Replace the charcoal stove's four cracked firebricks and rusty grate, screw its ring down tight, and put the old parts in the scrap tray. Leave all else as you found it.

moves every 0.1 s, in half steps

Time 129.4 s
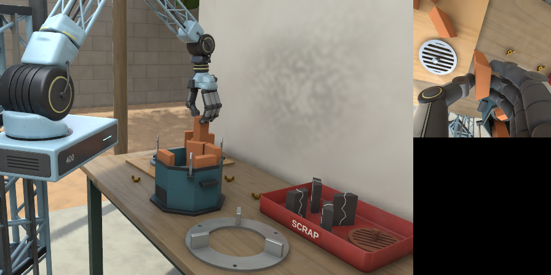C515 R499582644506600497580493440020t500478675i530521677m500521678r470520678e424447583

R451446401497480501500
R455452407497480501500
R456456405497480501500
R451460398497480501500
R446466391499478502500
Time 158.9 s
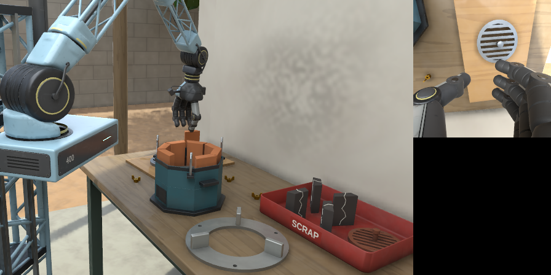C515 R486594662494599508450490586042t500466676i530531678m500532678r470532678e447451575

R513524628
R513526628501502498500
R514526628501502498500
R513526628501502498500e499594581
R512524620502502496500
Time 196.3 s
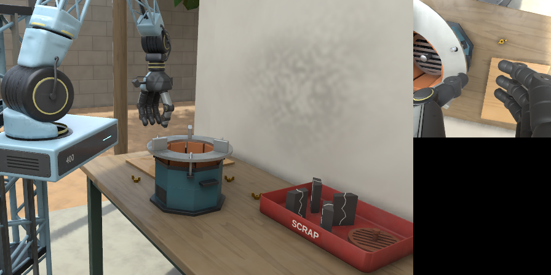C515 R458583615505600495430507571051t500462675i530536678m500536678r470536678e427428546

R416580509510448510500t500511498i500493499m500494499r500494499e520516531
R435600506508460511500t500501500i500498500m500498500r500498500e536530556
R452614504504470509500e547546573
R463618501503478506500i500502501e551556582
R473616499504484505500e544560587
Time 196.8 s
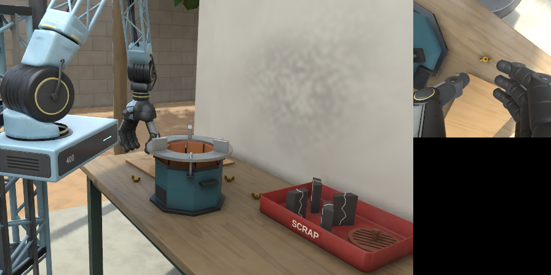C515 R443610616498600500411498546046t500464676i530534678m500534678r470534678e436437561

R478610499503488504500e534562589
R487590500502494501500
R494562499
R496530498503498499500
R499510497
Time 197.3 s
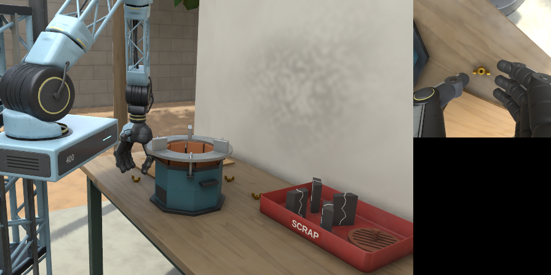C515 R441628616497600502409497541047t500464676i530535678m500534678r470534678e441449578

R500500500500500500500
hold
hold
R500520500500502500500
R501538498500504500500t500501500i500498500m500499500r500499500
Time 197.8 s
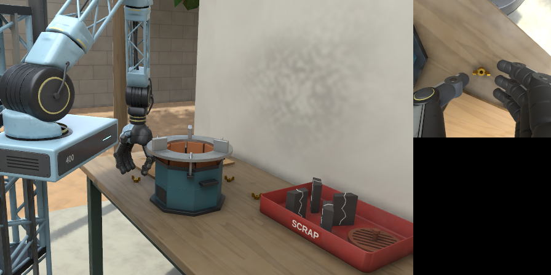C515 R441630616497600501410497543047t500464676i530535678m500534678r470534678e441450579

R503544499t500504500i500495500m500495500r500495500
R502536501i500495500
R498520499t500504500i500495500m500495500r500495500
Rt500504500i500495500m500495500r500495500
Rt500504500i500495500m500495500r500496500
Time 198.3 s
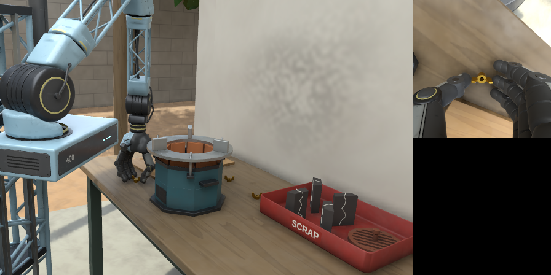C515 R441637616497600501410497543036t500469676i530528678m500528678r470527678e442456585

Rt500504500r500497500
Rt500503499i500499499m500499499r500500499
R500500500t500507498i500498499m500496499r500498499
Rt500510497i500496499m500494498r500496499
Rm500493498
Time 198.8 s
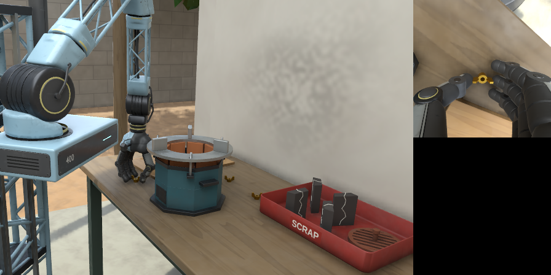C515 R441637616497600501410497543033t500472675i530523677m500529678r470523677e442456585

R500496500t500509498i500496499m500491498r500496500
R501480498m500489498
R501458498t500508498i500497499m500488497r500498500
R505430496t500508498m500487497r500498500
R509408491500502500500
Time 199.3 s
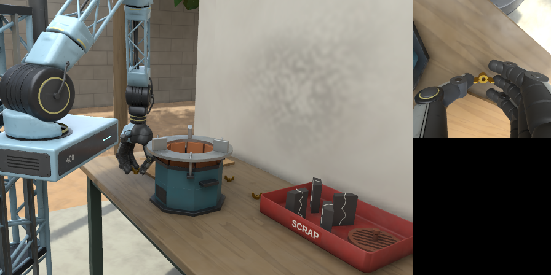C515 R441629616497600502410497543033t500473675i530519676m500530679r470520677e441450578

R517390486500504500500
R521382482499506502500
R526382478499506502500t500507498m500488497
R532386470499508502500t500506499i500500501m500489498e466440391
R541394458499510502500r500501500e456448396
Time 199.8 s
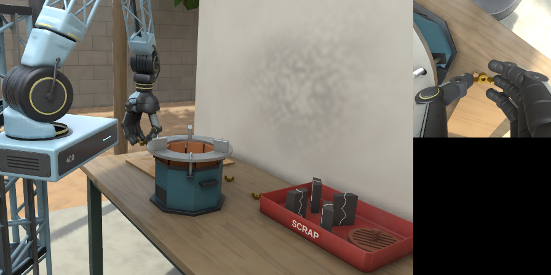C515 R448596610497600502413497549033t500473675i530519677m500530679r470519677e435432549

R548400449499514502500t500505499i500501501m500489497
R556414439499516502500m500491497
R556430435499514502500t500503499i500502500r500502500
R547454443500512500500t500502499m500493498
R535474457498510499500i500502501r500502501
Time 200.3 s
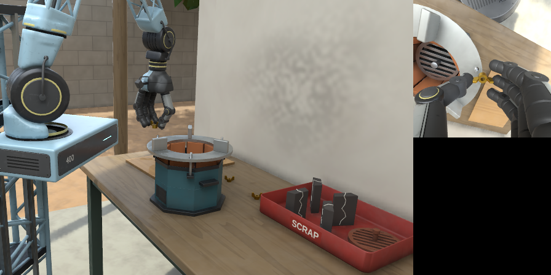C515 R461578595497600503419496559034t500472676i530521677m500529679r470521677e423423528

R517490477t500504499i500501500m500491498
R507498492t500508498i500499500m500490498r500499500
Rt500509497i500497499m500489497r500497499
hold
Rt500508498m500490498
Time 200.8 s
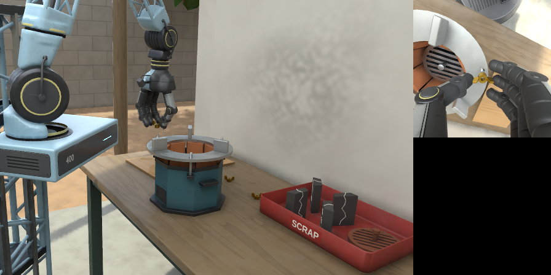C515 R463577593497600502420497560033t500473675i530519677m500529679r470520677e422422526

Rt500506499i500500499m500491498
R502500501i500501500r500501500
Rt500505499
Rt500504499m500491498
Ri500501501r500501501
Rt500503499m500492498
Ri500501501
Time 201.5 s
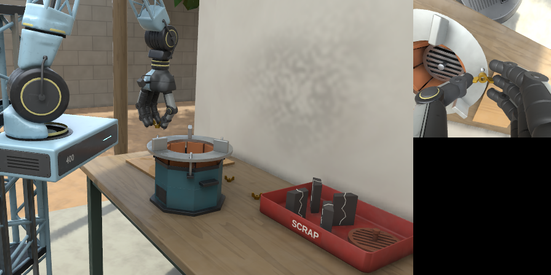C515 R463577593497600502420497560034t500472676i530521677m500529679r470521678e422422527

R500506500t500502499i500501500r500501500
R499514502
R501522503i500501500m500493498
R500522500t500505499m500492498
R501520498t500508498i500498499m500491497r500498499
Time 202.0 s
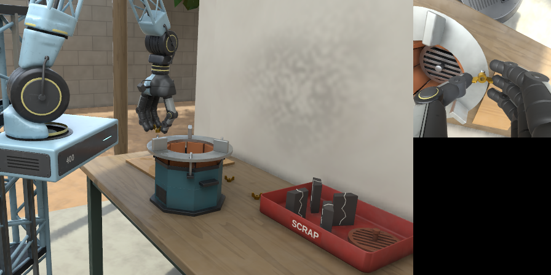C515 R463582593497600502420497560034t500471676i530522677m500528679r470522678e426423529

R502514501t500510497m500490497
R501510503
R501508503t500508498
R500508500m500489497
R500506500
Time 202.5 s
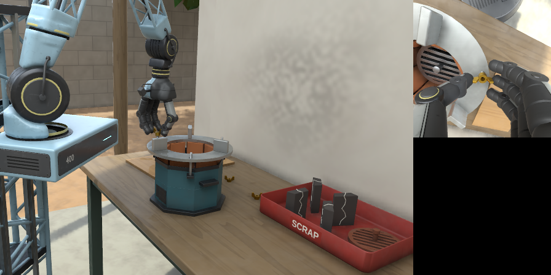C515 R463584594497600502420497560033t500472676i530520677m500528679r470520677e428424531

R498504499
hold
R501500498
hold
hold
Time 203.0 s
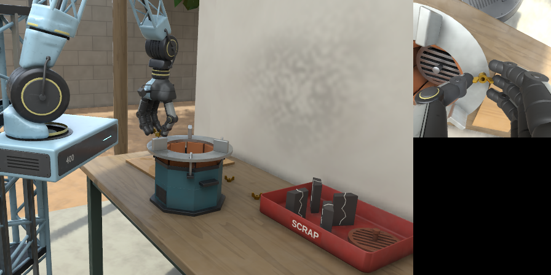C515 R463585594497600502420497560033t500472676i530520677m500528679r470520677e429425531

R500504500t500506498m500490497
R500508500
R498510499
R498510499t500505499m500492498
Rt500502500m500497500
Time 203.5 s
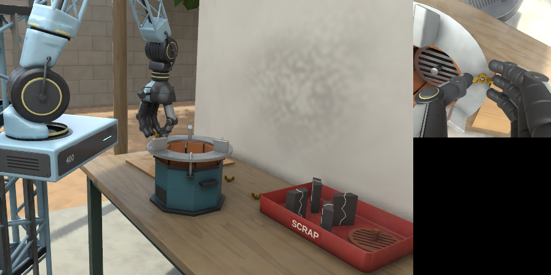C515 R463587594497600502420497560033t500472676i530520677m500528679r470520677e430425532

Rt500499500m500501500
Ri500501500r500501500
Rt500499500i500502500m500501500r500502500
Rt500499500m500501500
Rt500497500i500504500m500503500r500504500
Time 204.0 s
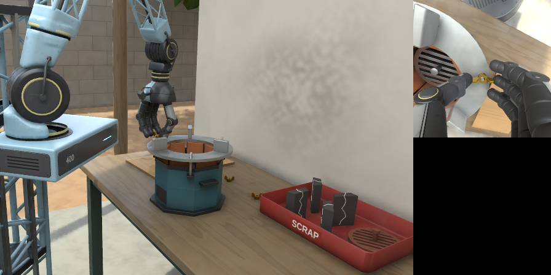C515 R463587594497600502420497560037t500470676i530521677m500531679r470522677e430425532

Rt500493500i500510501m500506500r500510501
Ri500510501m500504499r500510501
Rt500496500i500508501m500501499r500508501
Rt500499500i500505501
hold
R501500503
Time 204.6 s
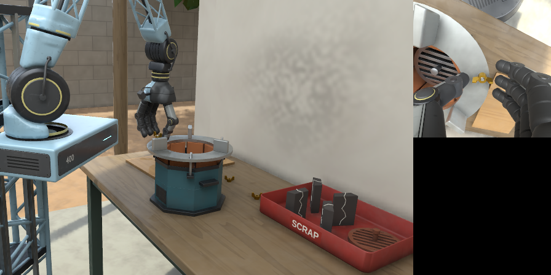C515 R463587594497600502420497560047t500464676i530533678m500534678r470532678e430425532

R506494519r500501500
R506490535
R493492542
R479496534
R484498505
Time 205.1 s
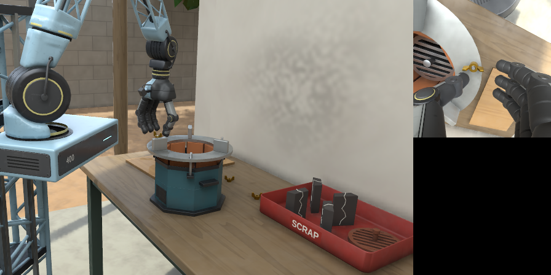C515 R462585601497600502420497560047t500464676i530533678m500534678r470533678e431426535

R495498475
R491500461
R478500465
R467500477
R460500490
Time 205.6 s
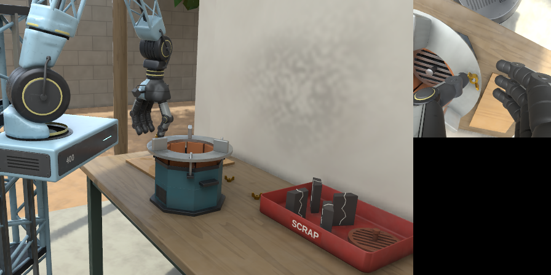C515 R458585594498600502420497560047t500463676i530533678m500534678r470533678e427424531

R461500509
R467500523t500502499
R481500535
R494500540
R510500540t500504499
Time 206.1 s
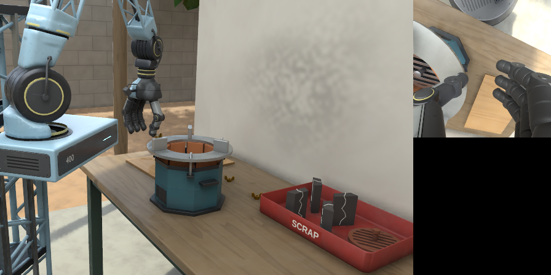C515 R451585600498600502420497560048t500463676i530533678m500534678r470533678e426425534

R525500534502500501500
R537500520t500502500
R543502505
R539502487e510502499
R532500474t500497501
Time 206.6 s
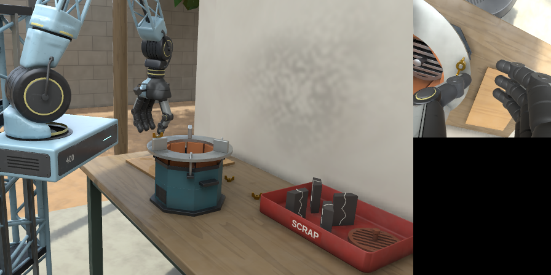C515 R459586604497600502420496560043t500468675i530533678m500534678r470533678e431426536

R516500463
R502500458t500495501
R484500462t500495501
R472500469
R463500484t500497500
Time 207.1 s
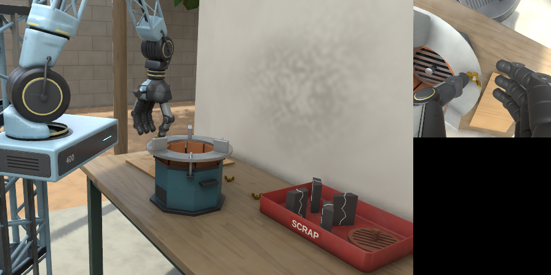C515 R459586595497600503420496560048t500463676i530533678m500534678r470533678e427424532

R459500500t500499500
R462500516
R471500528t500502500
R488500539t500504500
R502500542t500505499
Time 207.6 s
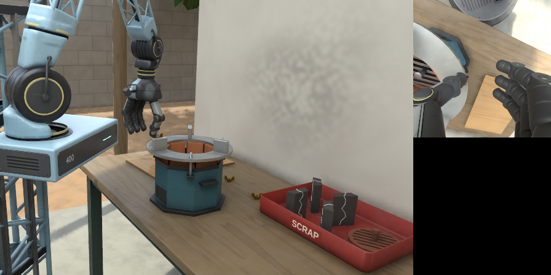C515 R451586599497600502420497560051t500460677i530533678m500534678r470533678e425424534

R522500539t500506499
R535502528
R542502511
R541502495
R534500480t500498501
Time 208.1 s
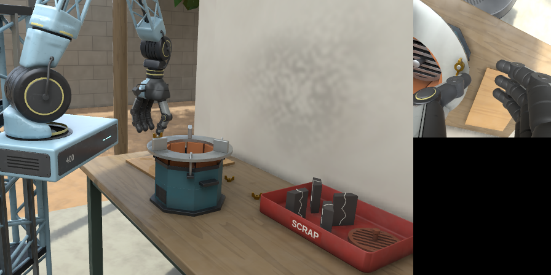C515 R457586605497600502420496560043t500468675i530533678m500534678r470533678e431427537

R524500468t500497501
R508500461t500496501
R494500460t500495501
R478500465
R466500475t500496500
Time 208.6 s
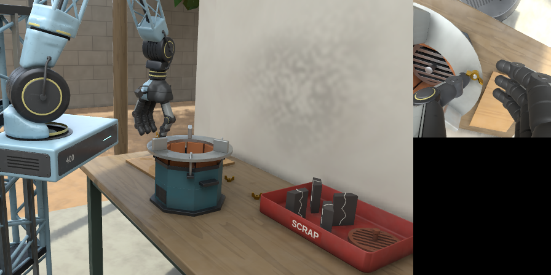C515 R460586596497600503420496560047t500464676i530533678m500534678r470533678e429425532

R459500491t500498500
R459500508
R467500523t500502500
R478500536
R496500541t500504499
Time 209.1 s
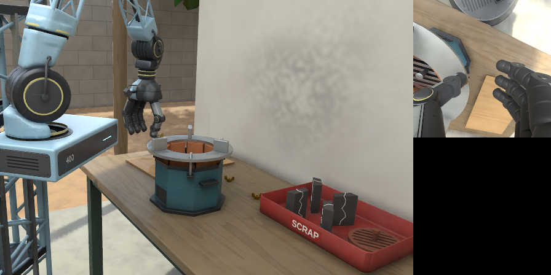C515 R451586598497600502420497560051t500460677i530533678m500534678r470533678e426424533

R512500541t500505499
R528500536t500505499
R536502522
R542502502
R542502486t500499501
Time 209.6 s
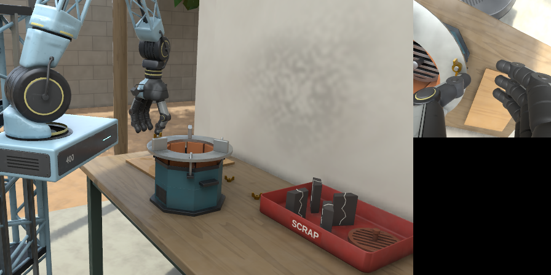C515 R457586605497600502420496560043t500468675i530533678m500534678r470533678e431427537

R530500473
R517500464t500496501
R500500459t500495501
R487500461t500495501
R487500474t500495501
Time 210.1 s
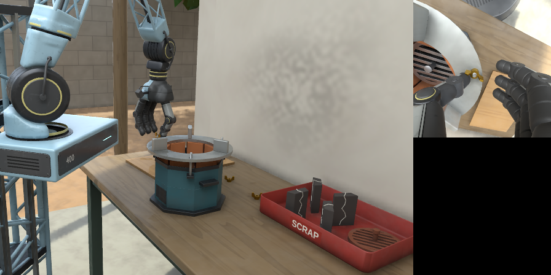C515 R460586596497600503420496560046t500465676i530533678m500534678r470533678e430425532

hold
hold
hold
Rt500501500
hold
R500488500t500502499
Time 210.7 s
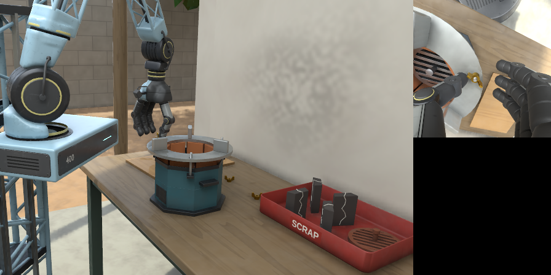C515 R460586595497600502420496560049t500462677i530533678m500534678r470533678e430425532

R498466499t500503499
R507452504500498500500
R522456510500496500500
R551468523499490502500t500499500i500501500r500501500e509502505
R580476537499484502500t500499500
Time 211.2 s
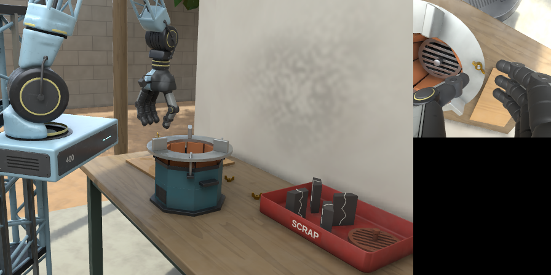C515 R465577597497600502418496557047t500464676i530533678m500534678r470533678e426423528

R601482548500480500500
R612488549500478500500i500501500
R613492552500476500500
R615498553501476498500
R613508552501478498500
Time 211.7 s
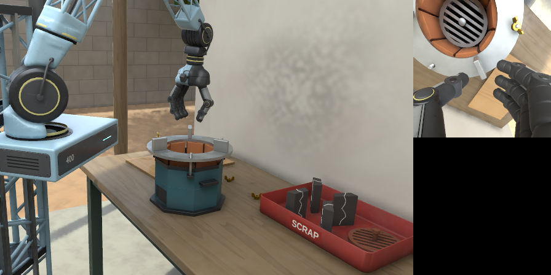C515 R493573611496600501408495539048t500463676i530534678m500534678r470534678e446432536

R611522551501478498500
R604542547501478498500
R595566543502480496500
R578586536502484496500
R562602529501488498500e570572547
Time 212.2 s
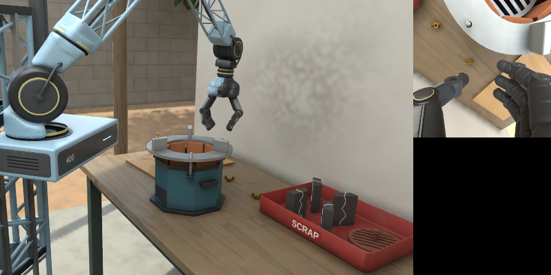C515 R519586622495600500402495521048t500463676i530534678m500534678r470534678e469449546

R547612523501490498500e561574547
R538618518502492496500e556574544
R529620514502492496500
R522618510
R514604508501496498500
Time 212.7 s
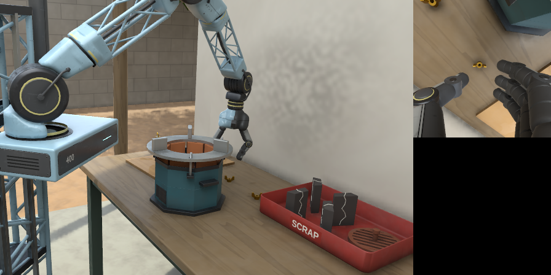C515 R529617627496600500401496514048t500463676i530534678m500534678r470534678e485469557

R506578506
R501546503
hold
hold
hold
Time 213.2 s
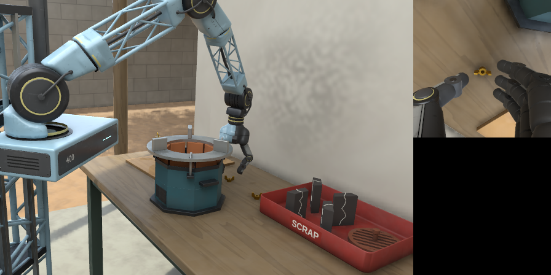C515 R531628628496600500401496513048t500463676i530534678m500534678r470534678e489476560

R498500499
hold
R498500499
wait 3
R498518499500502500500
R497538501500504500500t500501500i500498500m500498500r500499500
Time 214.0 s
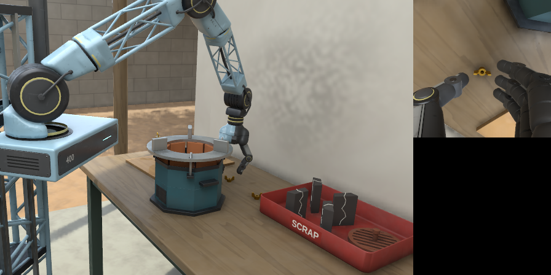C515 R530629628496600501401496514048t500463676i530534678m500534678r470534678e489477560

R499544502t500505500i500495500m500495500r500495500
R500534500t500508500i500495500
R498518499t500505500i500495500m500495500r500495500
R500506500t500505500i500495500m500495500r500495500
Rt500504500i500495500m500495500r500496500
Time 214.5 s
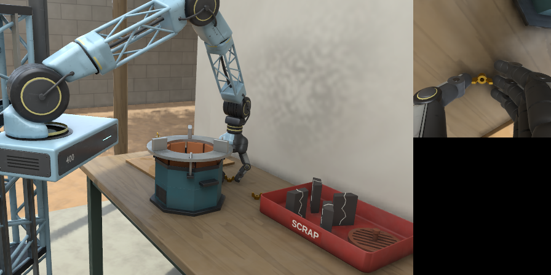C515 R530637628497600500401496515036t500469676i530528678m500529678r470528678e491482563

Rt500502500i500499500m500499500r500501500
Rt500506498i500499499m500498499r500499499
Rt500510497i500497499m500495498r500497499
Rt500511497m500494498
Ri500496499m500491498r500496499
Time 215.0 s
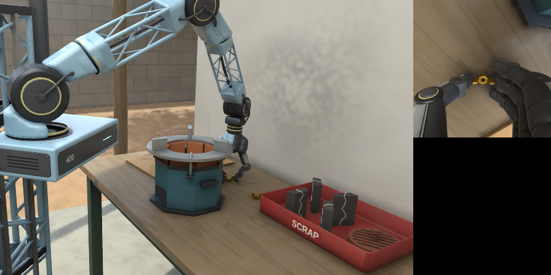C515 R530637628496600500401496515033t500473675i530524677m500530678r470525677e491482563

R500496500i500496499m500489498r500496500
R500480500t500508498m500488497
R498458499500502500500r500498500
R497432494500510500500t500508498m500487497
R496412486500522500500i500499500r500499500e464436478
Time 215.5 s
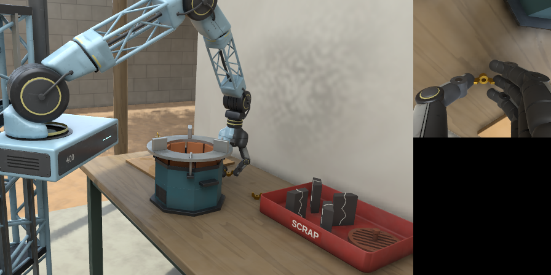C515 R530629628496600501402496518033t500474675i530521676m500530679r470521677e488476560

R493394476500538500500e448420474
R489386467500554500500
R485386456499570502500
R483390448499582502500t500507498m500488497
R480396444499590502500
